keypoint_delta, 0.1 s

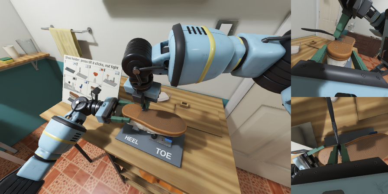R -2 287 300, 7 96 26, 92 3 -38, 12. L -66 325 294, 99 1 -14, -14 2 -99, 76. Base. Camera 465, 0 64 77, 100 0 0

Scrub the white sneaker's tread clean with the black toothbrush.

R493501482510500495489500504 L500500500502500510499500491 B500500500
